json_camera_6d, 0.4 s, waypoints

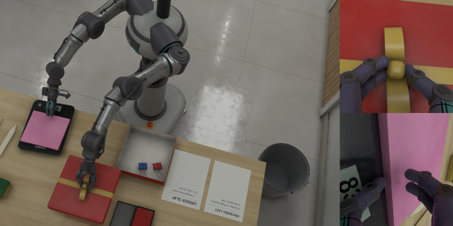R -468 0 1477, -17 94 29, -5 29 -96, 18, tips 0 -16 98, 8 13 97, -8 14 97. L -295 253 1299, -24 91 33, -96 -27 4, 12, tips 0 11 96, 8 -12 97, -8 -12 97. Camera 1394, 9 -45 -89
{"right": {"position": [-0.468, 0.000, 1.477], "rotation": [0.984, 0.177, 0.006, -0.046, 0.289, -0.956], "gripper": 0.018, "thumb": [0.000, -0.016, 0.098], "index": [0.008, 0.013, 0.097], "middle": [-0.008, 0.014, 0.097]}, "left": {"position": [-0.295, 0.253, 1.299], "rotation": [-0.129, 0.311, -0.942, -0.963, -0.267, 0.043], "gripper": 0.012, "thumb": [0.000, 0.011, 0.096], "index": [0.008, -0.012, 0.097], "middle": [-0.008, -0.012, 0.097]}}

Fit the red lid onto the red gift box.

{"right": {"position": [-0.460, -0.053, 1.478], "rotation": [0.984, 0.178, 0.005, -0.040, 0.245, -0.969], "gripper": 0.029, "thumb": [0.000, -0.021, 0.096], "index": [0.008, 0.019, 0.097], "middle": [-0.008, 0.020, 0.096]}, "left": {"position": [-0.233, 0.206, 1.299], "rotation": [-0.122, 0.313, -0.942, -0.965, -0.260, 0.039], "gripper": 0.000, "thumb": [0.000, -0.001, 0.091], "index": [0.008, -0.002, 0.093], "middle": [-0.008, -0.003, 0.094]}}
